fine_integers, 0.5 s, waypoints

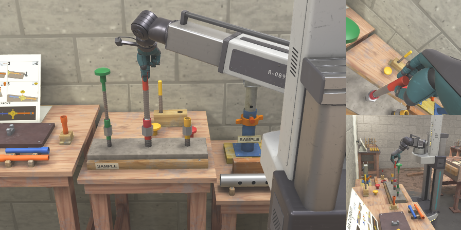R 494 550 1089, -1 0 -100, 100 1 -1, 14, tips 15 33 121, 23 62 122, 6 61 122, -8 28 65, -17 31 57. Base. Camera -830 449 1566, 90 1 -43, 0 -100 -2
49404,55022,108871,-22040,-22271,181,1379,1515,3278,12149,2348,6195,12230,639,6120,12184,-769,2817,6502,-1697,3105,5679,0,0,0

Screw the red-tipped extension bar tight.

49499,55161,108922,-29582,-10695,146,1284,1546,3234,12145,2399,6253,12229,640,6137,12193,-769,2824,6402,-1666,3141,5690,0,-8,0
